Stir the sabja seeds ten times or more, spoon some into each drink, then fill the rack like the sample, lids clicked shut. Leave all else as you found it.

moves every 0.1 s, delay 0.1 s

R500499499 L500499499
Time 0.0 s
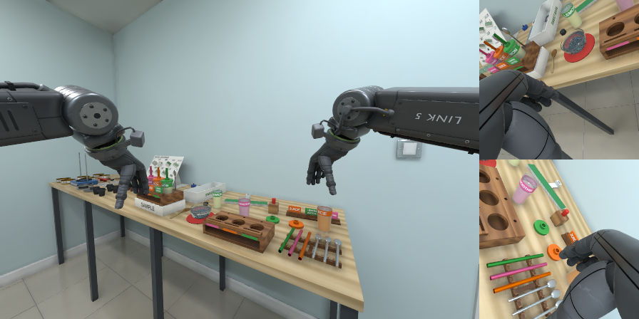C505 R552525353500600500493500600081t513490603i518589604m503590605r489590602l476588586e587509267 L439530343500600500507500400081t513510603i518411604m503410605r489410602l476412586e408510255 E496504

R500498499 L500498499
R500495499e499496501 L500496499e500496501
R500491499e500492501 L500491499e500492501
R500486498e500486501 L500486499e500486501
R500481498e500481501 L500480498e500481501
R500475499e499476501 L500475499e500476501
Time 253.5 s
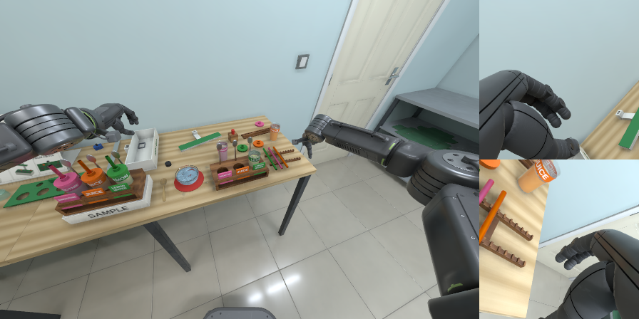C543 R579613387532595501503499600072t513497605i520582605m505582606r492534555l482533550e599558296 L420565353500586552501552414020t512477605i520444605m505444605r492466556l482467550e373548251 E500543

R517499497
hold
hold
hold
hold
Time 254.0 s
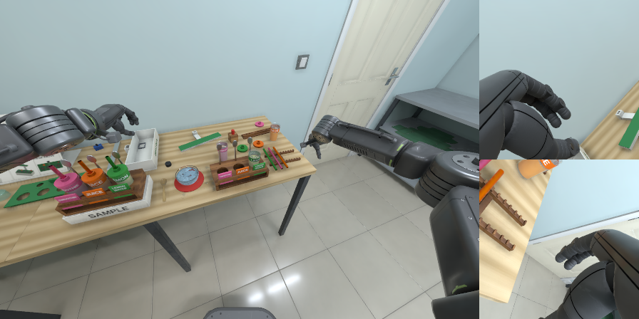C543 R583614386537593501499500600072t513497605i520582605m505582606r492534555l482533550e600558295 L420565353500586552501552414020t512477605i520444605m505444605r492466556l482467550e373548251 E500543

hold
hold
R499500499
hold
hold
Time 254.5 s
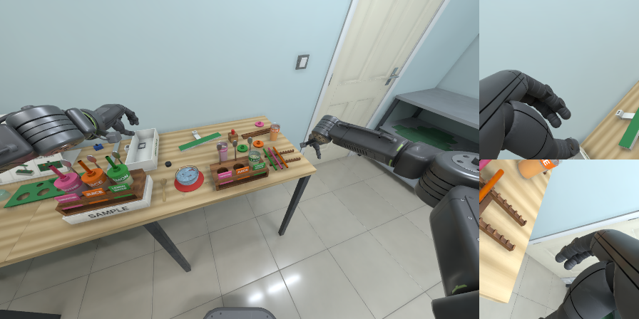C543 R583614386537593501499500600072t513497605i520582605m505582606r492534555l482533550e600558296 L420565353500586552501552414020t512477605i520444605m505444605r492466556l482467550e373548251 E500543

hold
hold
B505496505
B514488514
B525479525
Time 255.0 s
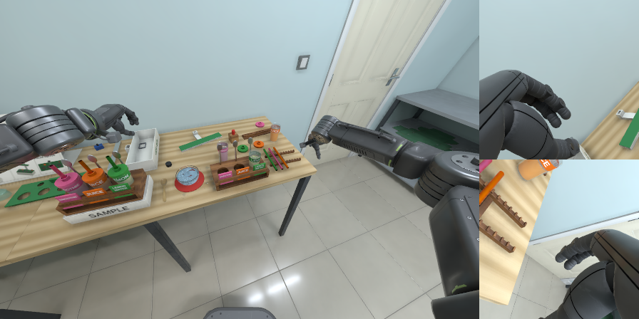C543 R583613387537593501499499600072t513497605i520582605m505582606r492534555l482533550e600558296 L420565353501585552501552415020t512477605i520444605m505444605r492466556l482467550e374548252 E500543

B534471535
B542465542
B547460548
B551458551
B552458552
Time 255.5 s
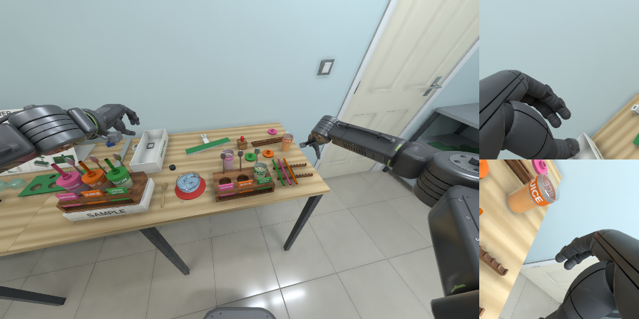C543 R583614387537593500499500600072t513497605i520582605m505582606r492534555l482533550e599558296 L420565354500586552501552414020t512477605i520444605m505444605r492466556l482467550e373548251 E500543

B550459550
B546462547
B540467541
B532473533
B523481523
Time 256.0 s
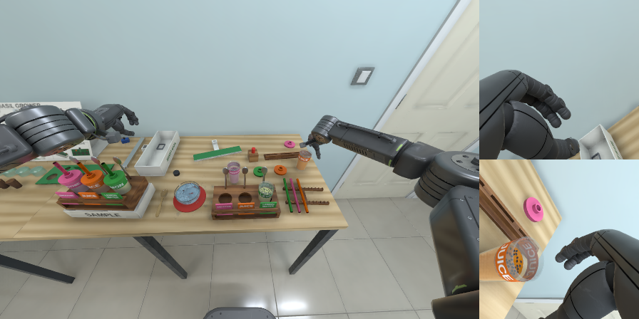C543 R583614386537593500499500600072t513497605i520582605m505582606r492534555l482533550e598558292 L420565353500586551501551414020t512477605i520444605m505444605r492466556l482467550e371548249 E500543

B513489513
hold
R498497497
hold
hold
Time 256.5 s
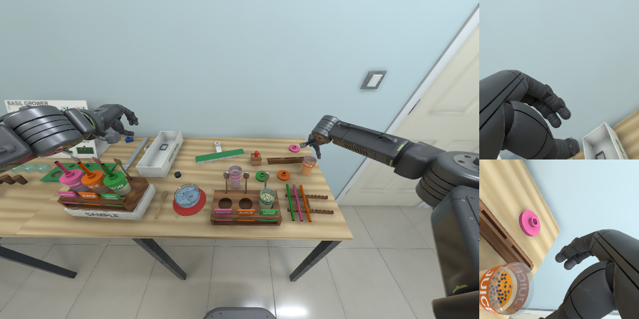C543 R583613386537593501499499600072t513497605i520582605m505582606r492534555l482533550e600558295 L420565353500586552501552414020t512477605i520444605m505444605r492466556l482467550e373548250 E500543

hold
hold
hold
hold
hold
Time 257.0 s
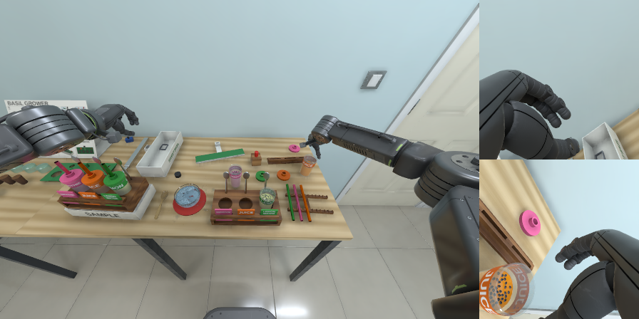C543 R583614386537593501499500600072t513497605i520582605m505582606r492534555l482533550e600558295 L420565353500586552501552414020t512477605i520444605m505444605r492466556l482467550e373548251 E500543

hold
hold
R498511498
R495521497
R494529497
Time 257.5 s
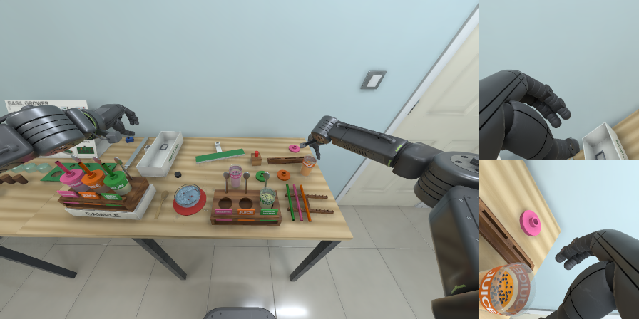C543 R583615386537593500499500600072t513497605i520582605m505582606r492534555l482533550e600559296 L420565353500586552501552414020t512477605i520444605m505444605r492466556l482467550e373548251 E500543

R496530498500500499500
R498530498
R499527498
R500519498
hold
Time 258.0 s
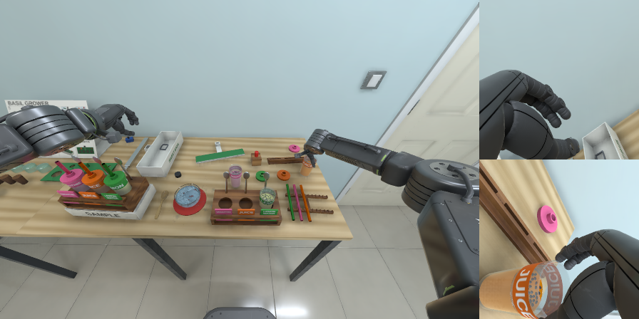C543 R581627386538593500499500600072t513497605i520582605m505582606r492534555l482533550e597564297 L420565353500586552501552414020t512477605i520444605m505444605r492466556l482467550e373548251 E500543

hold
Rt500501500i500497500m500498500
Rt500504500i500495500m500496500
Ri500495500m500496500
Rt500503500i500495500m500496500
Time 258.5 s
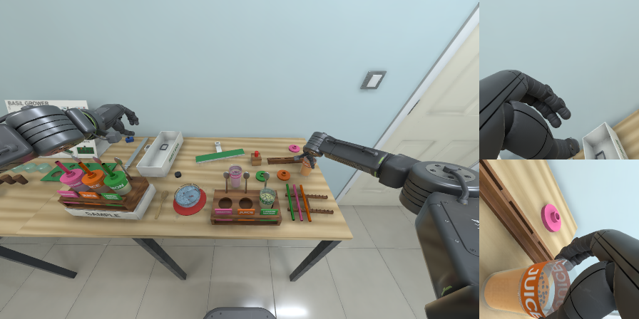C543 R581629386538593500499500600065t513500605i520577605m505579606r492534555l482533550e597566297 L420565353500586552501552414020t512477605i520444605m505444605r492466556l482467550e373548251 E500543

Rt500503500i500495500m500495500
Rt500503500i500495500
Rt500503500i500495500m500495500
Rt500503500i500499500m500495500
Rt500503500i500501500m500495500
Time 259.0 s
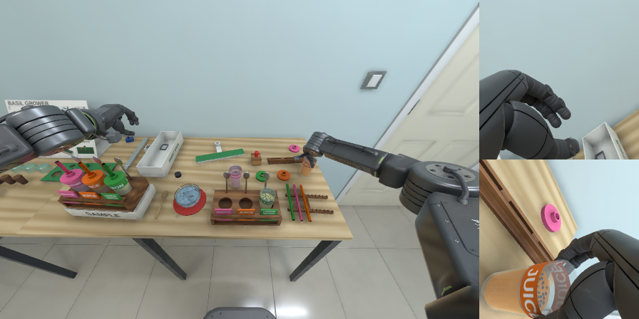C543 R581629386538593500499500600055t513504605i520571605m505573606r492534555l482533550e597566297 L420565353500586552501552414020t512477605i520444605m505444605r492466556l482467550e373548251 E500543

Rt500503500m500495500
Rt500498500i500499500m500499500
Rt500504500i500497500m500497499l500500499
Rt500510500i500494500m500495499r500500498l500500498
Rt500514500i499493500m500493499l501500498
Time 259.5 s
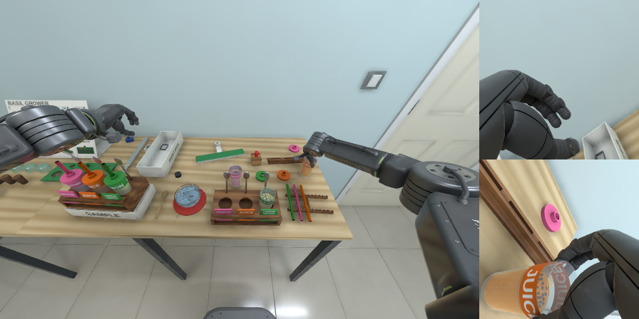C543 R581629386538593500499500600053t513505605i520570605m505570605r492534555l482533550e597566297 L420565353500586552501552414020t512477605i520444605m505444605r492466556l482467550e373548251 E500543

Rm500493499r500500497l501500498
Rt500513499i499493499m500492498l501500498
Rr500500498
Rr500500498l500500498
Ri500494500m500493499r500500498
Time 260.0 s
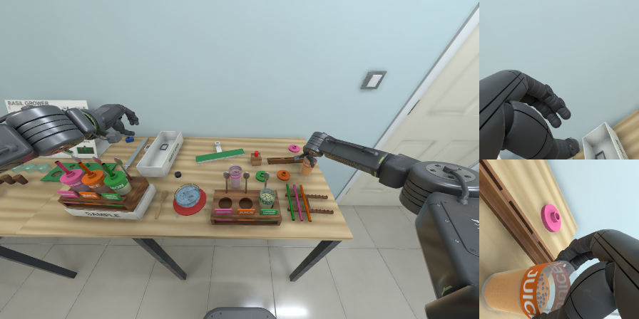C543 R581629386538593500499500600050t513506605i520569605m505569605r492533552l483533547e597566297 L420565353500586552501552414020t512477605i520444605m505444605r492466556l482467550e373548251 E500543

hold
Rr500500498l500501498
R500493498
R500482498
R498470493500499500500t501513499r500501499l500501499
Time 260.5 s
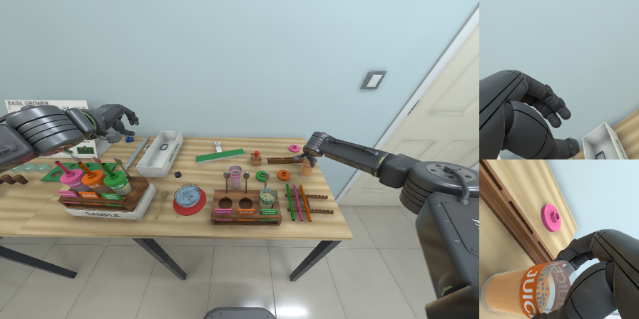C543 R581628386538593500499500600050t513506605i520569605m505569605r492533549l482534544e597565297 L420565353500586552501552414020t512477605i520444605m505444605r492466556l482467550e373548251 E500543

R495461485500497500500e514479492
R491456476500496500500
R489452470500495500500
R487450467500494500500r499501499
R486450465499493500500
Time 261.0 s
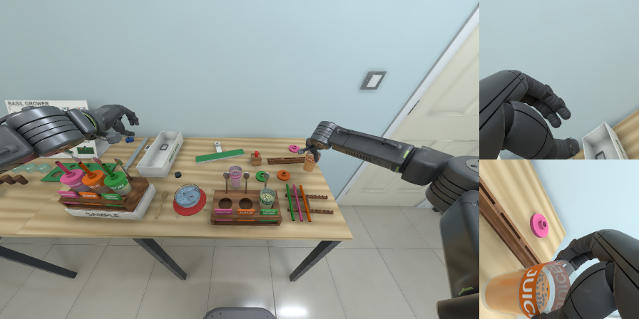C543 R578613379538593503495499600050t513506605i520569605m505569605r492534548l482535543e603559293 L420566353500586552501552414020t512477605i520444605m505444605r492466556l482467550e373548251 E500543

R486450465499493500500
R486451464499493500500
R483453463499492500500e514478482
R479455462500490500500e511473483
R472461461500487500500e508471485
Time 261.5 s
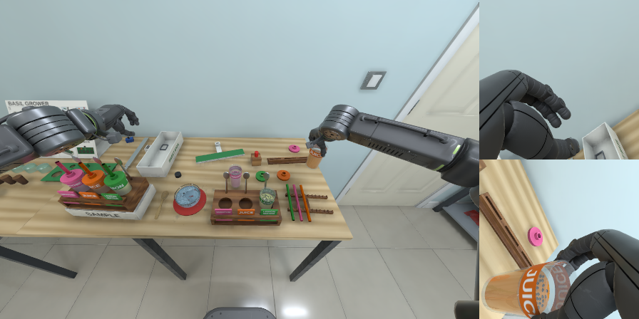C543 R572593365537593506485500599050t513506605i520569605m505569605r491535547l482535543e611551285 L420565353500586552501552414020t512477605i520444605m505444605r492466556l482467550e373548251 E500543

R466468460499485500500e506473487
R462477460499482500500e504480490
R459485462499481500500e502487494
R457491464499479500500e500493498
R455496466499479500500e498495502
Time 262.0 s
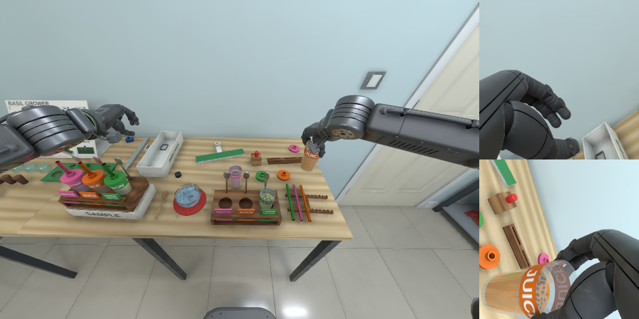C543 R557582350535592516461499592050t513506605i520569605m505569605r491535547l482535543e614541279 L420565353500586552501552414020t512477605i520444605m505444605r492466556l482467550e373548251 E500543

R455498467499479501500e496496504
R455499467499479501500e494495506
R455499467499479501500
R455499467500478500500
R455500468500478500500
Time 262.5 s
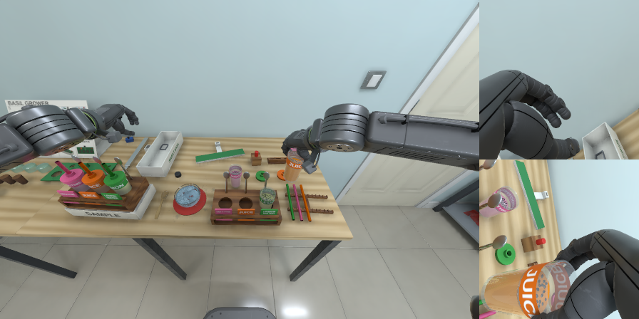C543 R539582337529593524436500577050t513506605i520569605m505569605r491535547l482535543e612539282 L420565353500586552501552414020t512477605i520444605m505444605r492466556l482467550e373548251 E500543

R455501469500478500500
R456505472499479501500
R456511477499479501500
R458520485499479501500
R460530496500481501500
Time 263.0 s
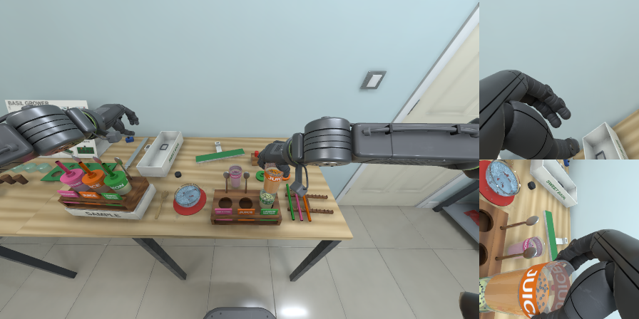C543 R523584328522593531418500557050t513506605i520569605m505569605r491535547l482535543e607538287 L420565353500586552501552414020t512477605i520444605m505444605r492466556l482467550e374548251 E500543

R465539506500483500500
R470545515500486501500
R476546519500488500500
R481543519500490501500
R487533515501492501500t499513499r500501499
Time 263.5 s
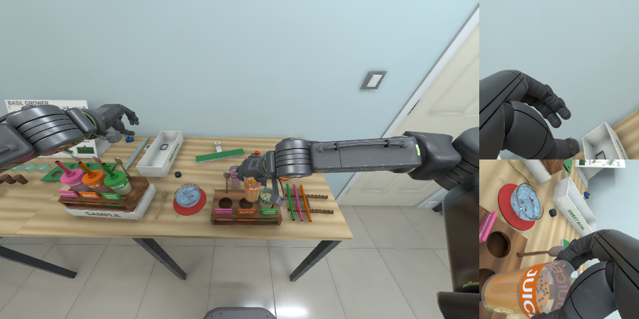C543 R509600332515593534408501539050t513506605i520569605m505569605r491535547l482535543e599546296 L420565353500586552501552414020t512477605i520444605m505444605r492466556l482467550e374548251 E500543

R493520509
hold
hold
R501500499500500500500
hold
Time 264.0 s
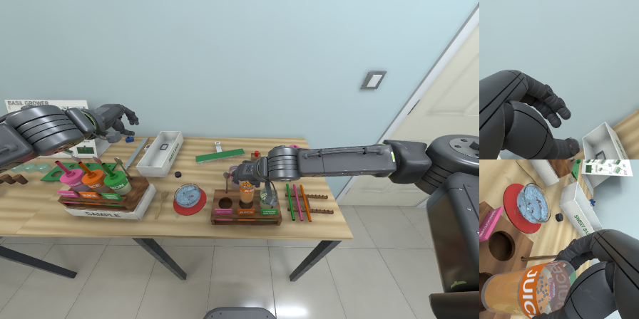C543 R506607335512593535406500533050t513506605i520569605m505569605r491536547l482535543e596552299 L420565353500586552501552414020t512477605i520444605m505444605r492466556l482467550e374548251 E500543

hold
R500508499
R500517499499500500500
R500522500
R500522500
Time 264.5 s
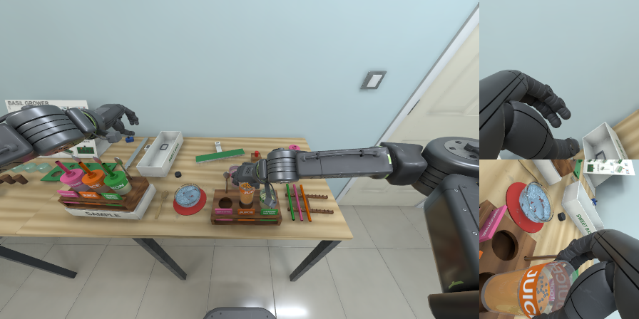C543 R506610335512593535406500533050t513506605i520569605m505569605r491536547l482535543e595553299 L420565353500586552501552414020t512477605i520444605m505444605r492466556l482467550e374548251 E500543

R500519500499500500500e497510502
R500516498e497506502
R501510498
hold
hold
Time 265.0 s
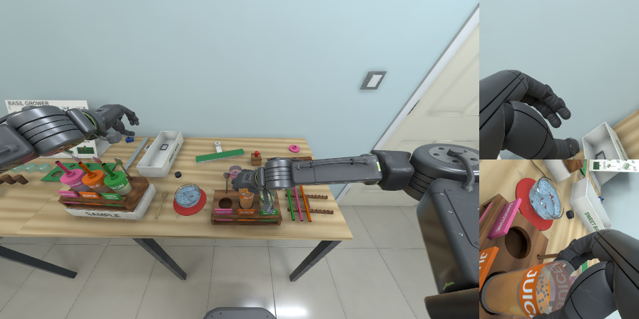C543 R506617335513593534406501533050t513506605i520569605m505569605r491536547l482535543e594557300 L420565353500586552501552414020t512477605i520444605m505444605r492466556l482467550e374548251 E500543

R501499499
hold
hold
Rt501513499i499494499
R501500499
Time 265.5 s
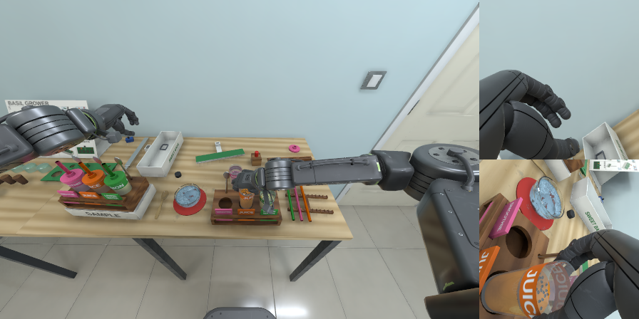C543 R506617335513593534406501533050t513506605i520569605m505569605r491536547l482535543e594557300 L420565353500586552501552414020t512477605i520444605m505444605r492466556l482467550e374548251 E500543

R501506499
R501513499
R501517499
R501517499
R501515498
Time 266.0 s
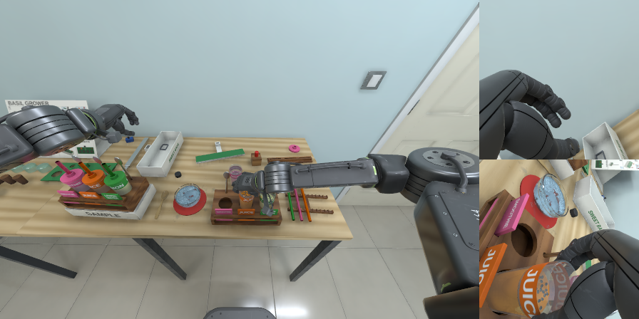C543 R506621335513593533406501533050t513506604i520569605m505569605r491536547l482535543e594559300 L420565353500586552501552414020t512477605i520444605m505444605r492466556l482467550e374548251 E500543

R501512498
R501508498
hold
hold
hold
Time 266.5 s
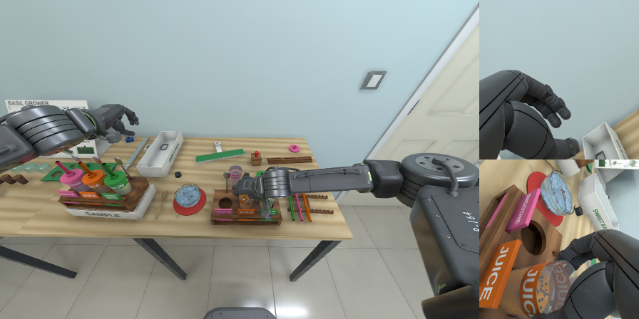C543 R506626335513593534406501533050t513506604i520569605m505569605r491536547l482535543e593563300 L420565353500586552501552414020t512477605i520444605m505444605r492466556l482467550e374548251 E500543

hold
hold
hold
hold
R501499500
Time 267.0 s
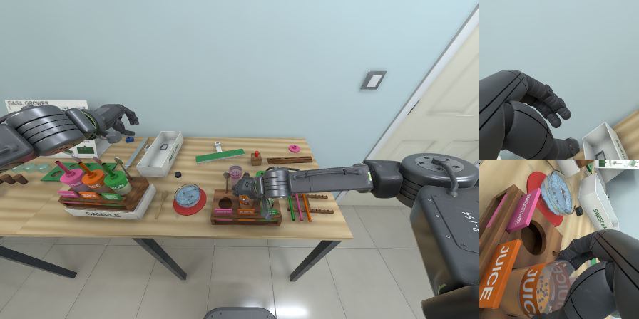C543 R506626335513593534406501533050t513506604i520569605m505569605r491536547l482535543e593563300 L420565353500586552501552414020t512477605i520444605m505444605r492466556l482467550e374548251 E500543

hold
hold
hold
hold
Rt500507500i500497500m500497500
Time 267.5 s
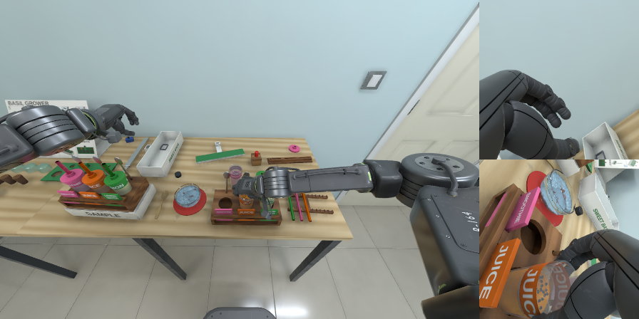C543 R506626335513593534406501533050t513506604i520569605m505569605r491536547l482535543e593563300 L420565353500586552501552414020t512477605i520444605m505444605r492466556l482467550e374548251 E500543

Rt501500500i500499500m500499500
Rt500499500i500501500m500501500
Rt500499500i500502500m500502500
Rt499498500i500503500m500503500
Rt499498500i500503500m500503500
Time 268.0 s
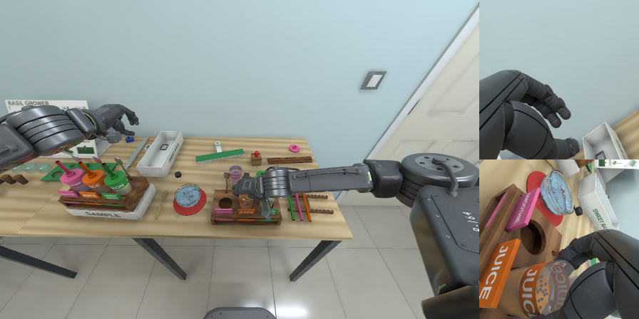C543 R506626335513593534406501533055t514504604i520571605m505571606r491536547l482535543e593563300 L420565353500586552501552414020t512477605i520444605m505444605r492466556l482467550e374548251 E500543

Rt499493500i500509500m500509500r500500502l500500501
Ri500509500m500509500r500499503l500498505
Rt500496500r500498506
Rr500499503l500500502
Rl501500501
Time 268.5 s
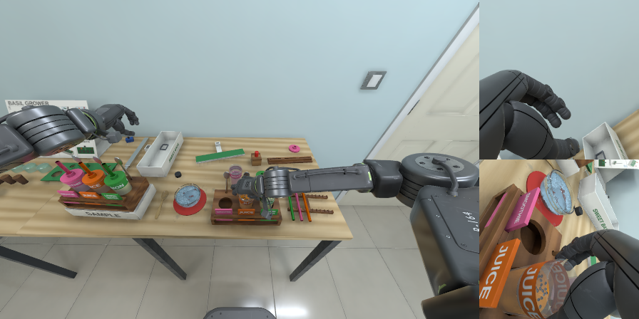C543 R506626335513593534406501533072t513497604i520581605m505581606r491534551l482533547e593563300 L420565353500586552501552414020t512477605i520444605m505444605r492466556l482467550e374548251 E500543

Rr500500502l501500501
hold
Rl500500501
Rr500500502l500500502
hold
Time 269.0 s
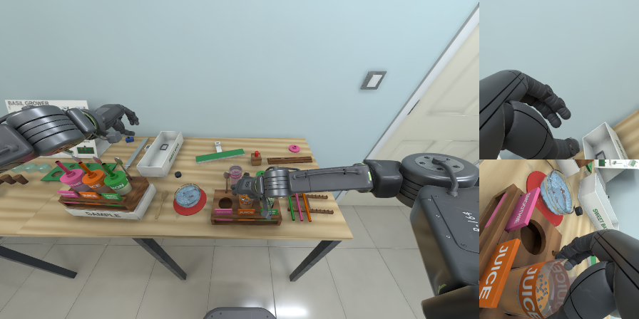C543 R506626335513593534406501533072t513497604i520581605m505581606r492534554l482533549e593563300 L420565353500586552501552414020t512477605i520444605m505444605r492466556l482467550e374548251 E500543

R501498499
R501487499
R501475499m500501500
R500464501
R499457503500499500500
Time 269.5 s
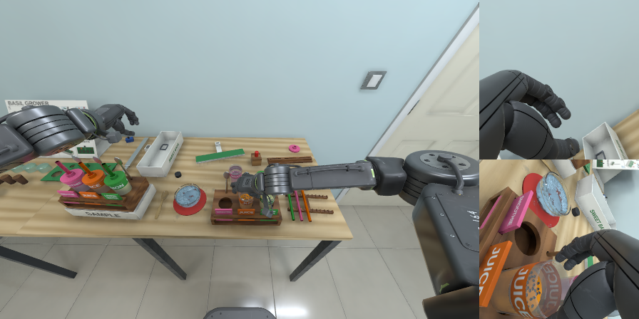C543 R506621335513593534406501533072t513497604i520581605m505581606r492534555l482533550e594561300 L420565353500586552501552414020t512477605i520444605m505444605r492466556l482467550e374548251 E500543

R495450508500498500500e496465502
R492445513500496500500
R486447523501493500500
R480454533501490500500
R474468543501487501500
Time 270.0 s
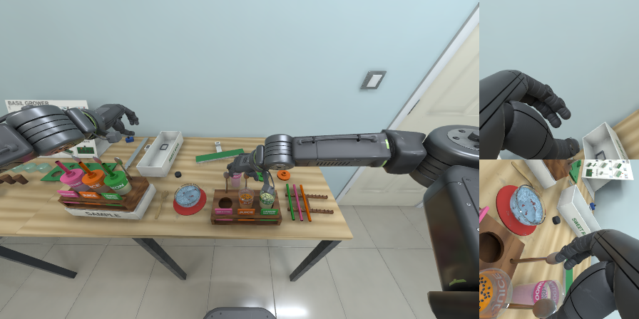C543 R503602341511593534404501529072t513497604i520581605m505582606r492534555l482533550e592548300 L420565353500586552501552414020t512477605i520444605m505444605r492466556l482467550e374548251 E500543

R470483550501485501500
R468497553501484501500
R469511551501485501500
R474527543501487501500
R480541534502490501500
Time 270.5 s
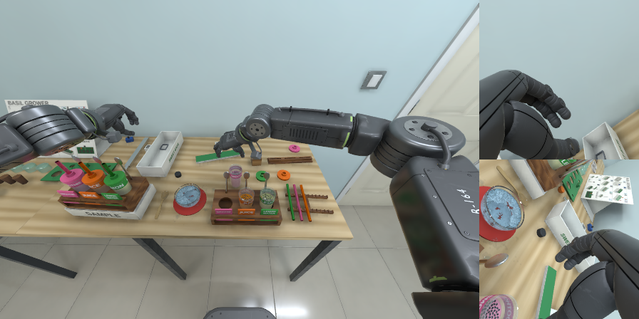C543 R490599362503593536400501507072t513497604i520581605m505582606r492534555l482533550e575550308 L420565353500586552501552414020t512477605i520444605m505444605r492466556l482467550e374548251 E500543

R487546523502493501500e471534508
R492542515502495500500
R496529507501497500500
hold
hold
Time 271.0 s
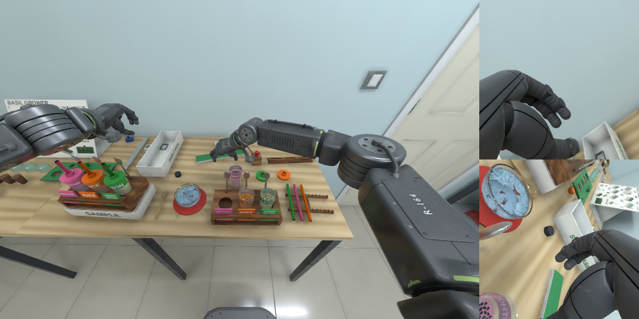C543 R486612369500593537400500500072t513497604i520581605m505582606r492534555l482533550e567559310 L420565353500586552501552414020t512477605i520444605m505444605r492466556l482467550e374548251 E500543

R501501499
hold
hold
B500496500
B501485501
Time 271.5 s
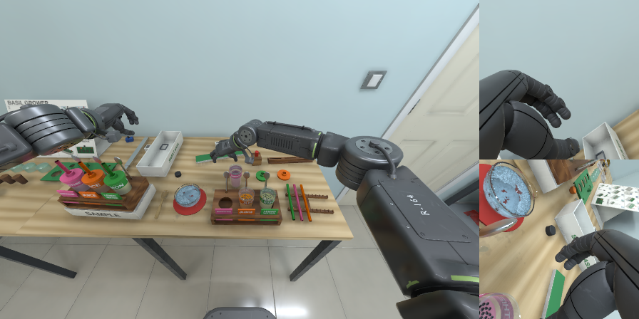C543 R485613369500593537400500499072t513497604i520581605m505582606r492534555l482533550e566560310 L420565353500586552501552414020t512477605i520444605m505444605r492466556l482467550e374548251 E500543

B502473501
B502469502
B501479501
hold
hold
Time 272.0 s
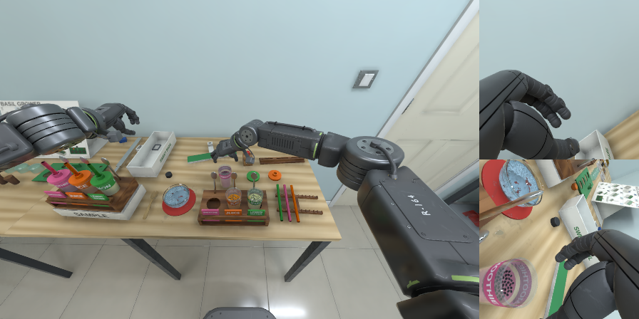C543 R484613369499593537400499500072t513497604i520581605m505582606r492534555l482533550e563560310 L420564353499586552501552414020t512477605i520444605m505444605r492466556l482467550e370547251 E500543

hold
hold
hold
hold
hold
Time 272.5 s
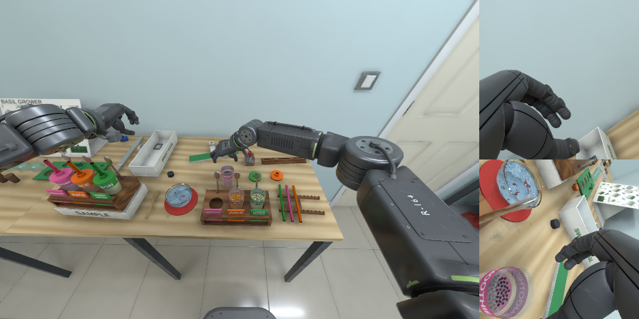C543 R486613370500593537400500500072t513497604i520581605m505582606r492534555l482533550e567560310 L421565353500586552501552414020t512477605i520444605m505444605r492466556l482467550e374548251 E500543

hold
hold
hold
hold
hold
